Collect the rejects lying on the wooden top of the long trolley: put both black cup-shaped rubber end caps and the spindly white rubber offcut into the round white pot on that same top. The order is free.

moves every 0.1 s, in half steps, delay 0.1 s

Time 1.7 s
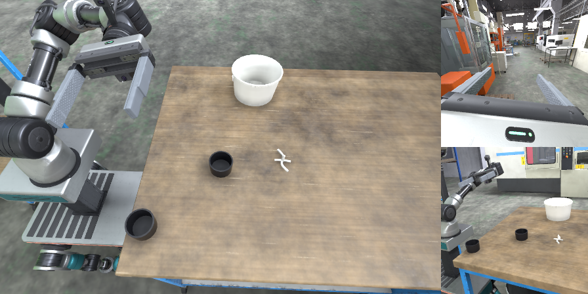C556 R449566304500507400402520502128e376584418

hold
R510512503502498501500
R526530510507494504500
R541546516513488510500
R548554520522482515496
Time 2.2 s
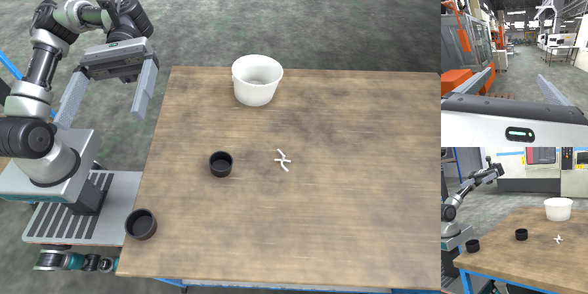C556 R452569305502509400402519500128e376583417

R548558520529476519500
R550558521532474520496
R550560521532472520500e474430457
R550558521532472520497
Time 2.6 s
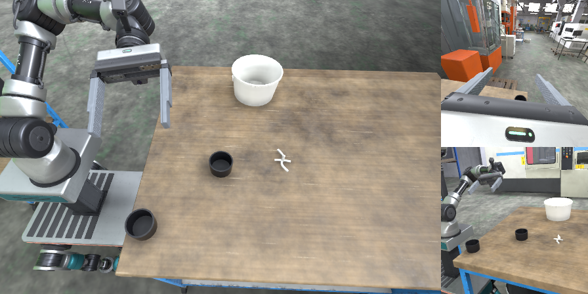C556 R460579309513526404401508489120e372573413

R547560522533472519500
R547558522533472519496
R546560524532472520500
R548558525532472520497
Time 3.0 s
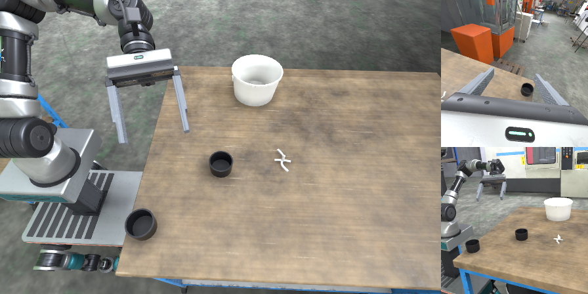C556 R469590313524547415404500473113e369561403

R546558524532472520500
R546558524533472519496e516440419
R543560525533472519500e522446416
R543560526532472520497e529452413
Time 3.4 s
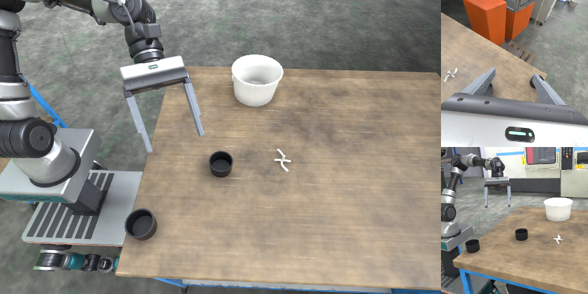C556 R478601318531568433411495454106e371547386

R541560525532472520500e534456411
R542556524532472520500e542464414
R541556525533472519500e547474421
R539556524533472519497
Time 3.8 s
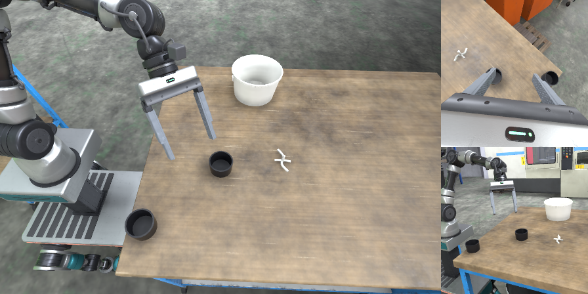C556 R485611321530581450420494440103e376541375

R539556524533472519500
R537558523531474518500
R536556518526478515500
R530554512519486511500
